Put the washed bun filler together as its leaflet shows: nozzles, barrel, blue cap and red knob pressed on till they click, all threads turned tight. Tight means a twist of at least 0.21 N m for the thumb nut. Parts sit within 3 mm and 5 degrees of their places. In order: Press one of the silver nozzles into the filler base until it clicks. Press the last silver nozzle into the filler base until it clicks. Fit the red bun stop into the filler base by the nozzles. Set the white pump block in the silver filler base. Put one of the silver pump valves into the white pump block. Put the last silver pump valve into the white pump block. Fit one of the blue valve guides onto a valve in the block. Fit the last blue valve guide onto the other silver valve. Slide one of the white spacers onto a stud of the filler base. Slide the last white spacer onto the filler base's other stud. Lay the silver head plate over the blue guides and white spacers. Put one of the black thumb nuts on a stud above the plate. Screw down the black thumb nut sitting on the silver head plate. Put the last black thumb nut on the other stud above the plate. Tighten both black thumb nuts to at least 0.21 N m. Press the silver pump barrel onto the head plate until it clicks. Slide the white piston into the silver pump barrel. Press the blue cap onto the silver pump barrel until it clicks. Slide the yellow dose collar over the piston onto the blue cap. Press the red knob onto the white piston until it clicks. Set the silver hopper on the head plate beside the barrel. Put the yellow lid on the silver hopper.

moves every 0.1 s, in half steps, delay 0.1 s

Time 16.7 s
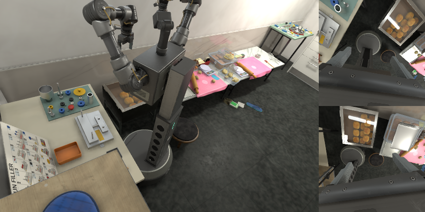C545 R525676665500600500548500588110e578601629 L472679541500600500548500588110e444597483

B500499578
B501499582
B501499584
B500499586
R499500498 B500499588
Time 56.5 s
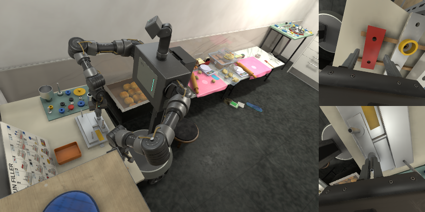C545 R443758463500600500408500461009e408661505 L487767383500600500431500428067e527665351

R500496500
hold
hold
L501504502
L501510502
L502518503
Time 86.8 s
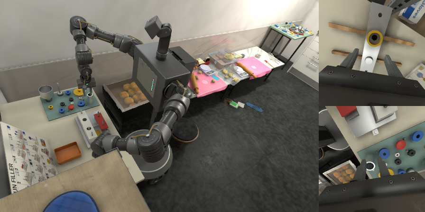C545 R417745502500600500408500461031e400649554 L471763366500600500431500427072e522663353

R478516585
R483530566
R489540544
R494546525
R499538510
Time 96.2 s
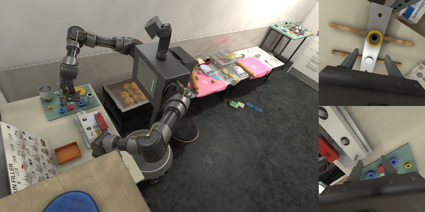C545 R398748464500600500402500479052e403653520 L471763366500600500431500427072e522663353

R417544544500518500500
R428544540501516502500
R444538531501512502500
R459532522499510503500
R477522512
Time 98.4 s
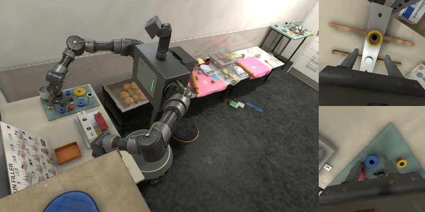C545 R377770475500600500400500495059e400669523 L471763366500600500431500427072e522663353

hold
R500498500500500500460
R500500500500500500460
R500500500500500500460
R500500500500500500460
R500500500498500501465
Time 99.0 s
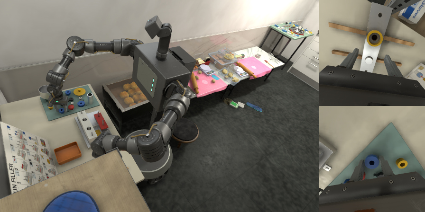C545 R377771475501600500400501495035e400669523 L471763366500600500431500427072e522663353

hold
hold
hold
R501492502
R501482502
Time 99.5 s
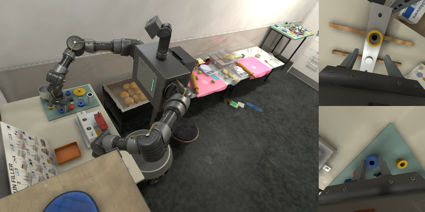C545 R377770475500600500400500495035e400668524 L471763366500600500431500427072e522663353

R502468499
R505456497
R516446488
R529442478502498499500
R545446466502496499500
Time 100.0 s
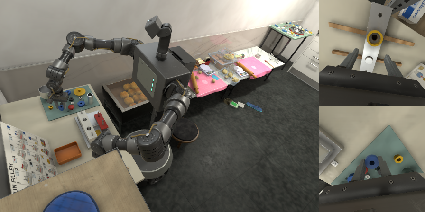C545 R381757472500600500400500494035e401661524 L471763366500600500431500427072e522663353

R560456455500494500500
R572466446500492500500e515474463
R584474441502492499500e520478451
R588478436502492499500e523482445
R587478435500492500500e525486444
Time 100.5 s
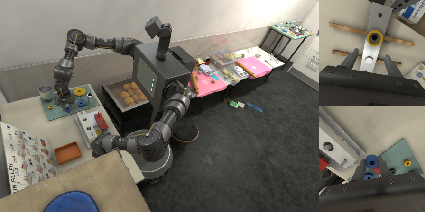C545 R401750458500600500401500487035e405655515 L471763366500600500431500427072e522663353

R587478435500492500500e528488442
R588478436499492498500e532488439
R588480436499494498500e537488436
R586480437500494500500
R579486444500494500500
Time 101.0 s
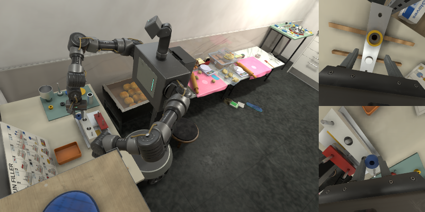C545 R421745443500600500402500482035e414652499 L471763366500600500431500427072e522663353

R568492450500492500500
R552500462
R538504473499496498500
R522508482
R511508491
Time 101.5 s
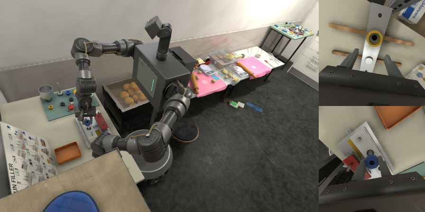C545 R434745434501600500403501478035e420653489 L471763366500600500431500427072e522663353

hold
hold
hold
R501504502
R501508502
R501512502
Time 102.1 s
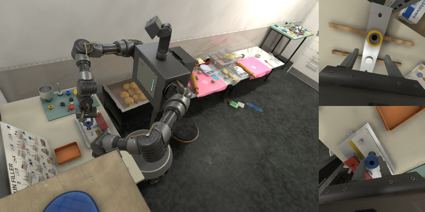C545 R434747434501600500403500478035e420654489 L471763366500600500431500427072e522663353

R500516500
R500520500
R498524501
R498526501
R501528502
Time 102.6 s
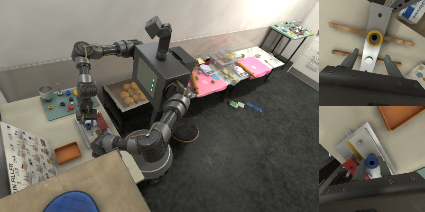C545 R434753434501600500402501478035e420658488 L471763366500600500431500427072e522663353

R501524502
R500520500
R500514500
R502510499
hold
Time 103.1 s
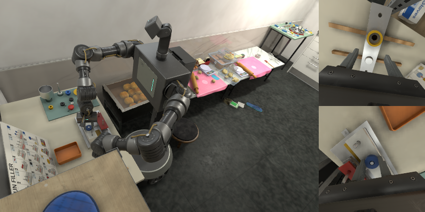C545 R434756434500600500402500478035e420661487 L471763366500600500431500427072e522663353

R500502500
hold
hold
R500502500500500500524
hold
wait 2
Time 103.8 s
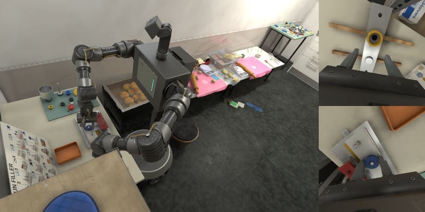C545 R434757434500600500403500478058e420661487 L471763366500600500431500427072e522663353

hold
hold
R499496503
R498490504e501484502
R493486511498496501500e494480510
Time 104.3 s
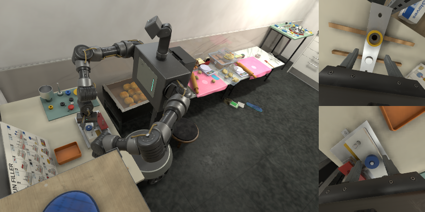C545 R434756434500600500402501478059e420660488 L471763366500600500431500427072e522663353

R485484525500490500500
R472484542500482500500
R457484560500476500500
R447490575500470500500
R440496587500466500500
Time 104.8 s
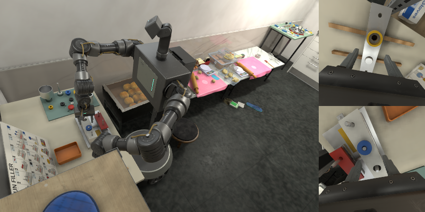C545 R424752448500600500409500459059e413655499 L471763366500600500431500427072e522663353

R437500593500464500500e459480587
R436502596500464500500
R436502596500462500500
R435502594502462499500
R437504593502462499500e478488585
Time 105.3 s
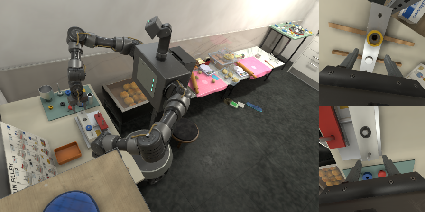C545 R407753472500600500428500431059e403652523 L471763366500600500431500427072e522663353

R437504593500462500500e482492587
R437502593500462500500e483506596
R433502595501464502500e485516597
R435504594501464502500e490522597
R435504594501462502500e496516591
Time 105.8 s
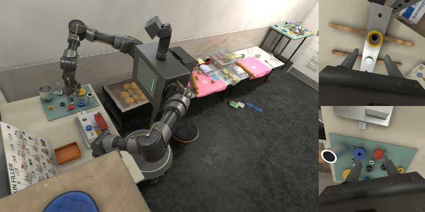C545 R392753494500600500451500413059e399653547 L471763366500600500431500427072e522663353

R435504594500462500500e501516588
R437504590500464500500e504518581
R443510585500466500500
R449518572501470502500e504524551
R462524553501478502500e503528536
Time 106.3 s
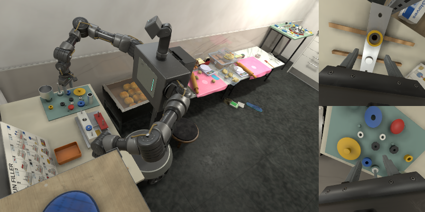C545 R376757517500600500482500402059e399658565 L471763366500600500431500427072e522663353

R476528538501484502500e501530521
R484526521e500520512
R493522509500496500500e499510503
R498512501e499504498
R502506499
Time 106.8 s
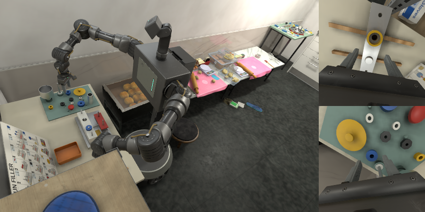C545 R373762521500600500488500401059e399663568 L471763366500600500431500427072e522663353

hold
hold
hold
R500504500
R500508500
R501518502
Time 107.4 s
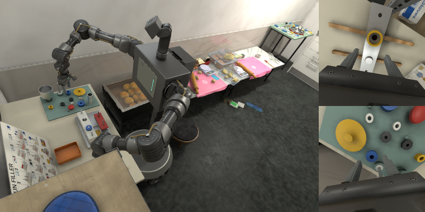C545 R373763521500600500488500401059e399663568 L471763366500600500431500427072e522663353

R501526502
R500530500
R500528500
R502522499
R502514499
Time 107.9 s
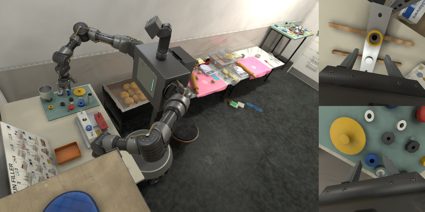C545 R373770521500600500488500401059e399668567 L471763366500600500431500427072e522663353

hold
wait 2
R500500500500500500460
R500500500500500500460
R500500500500500500460
R500500500500500500460
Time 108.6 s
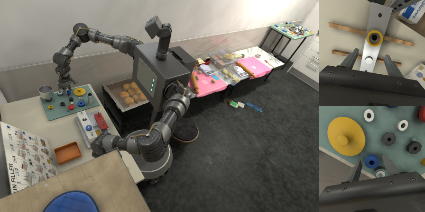C545 R374770521500600500488500401049e399668567 L471763366500600500431500427072e522663353

R500500500500500500460
hold
hold
hold
hold
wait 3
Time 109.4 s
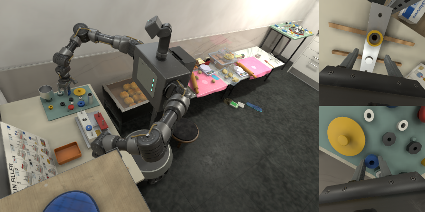C545 R374770521500600500488500401035e399668566 L471763366500600500431500427072e522663353

R500496500
R502490499
R507482491
R515474482
R525466464
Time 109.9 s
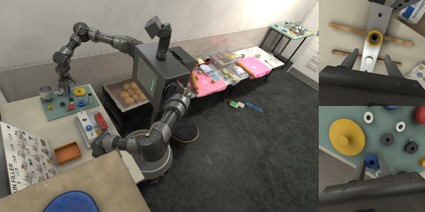C545 R375767520500600500488500401036e399666566 L471763366500600500431500427072e522663353

R533460450
R545458434
R553458425e496472449
R560458416e497470439
R561460415e499474431
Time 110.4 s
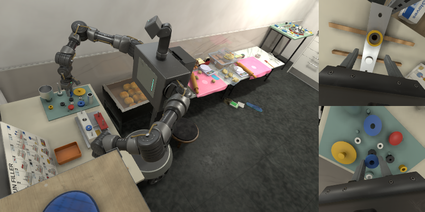C545 R386757503500600500488500401036e398660556 L471763366500600500431500427072e522663353

R561462415e500478430
R560460413e504478424
R561460415e507478421
R561462415e511476421
R561460415e517474418
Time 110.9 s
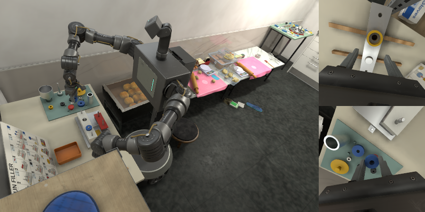C545 R404746479500600500488500401036e399654537 L471763366500600500431500427072e522663353

R562460412e525460413
R561460415e531456412
R558462417e535462417
R554472422
R546486433
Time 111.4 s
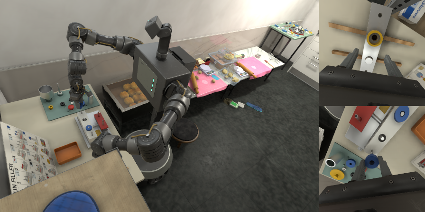C545 R417738460500600500488500401036e407645515 L471763366500600500431500427072e522663353

R537506448
R525522464
R514534480
R507536491
R502530499
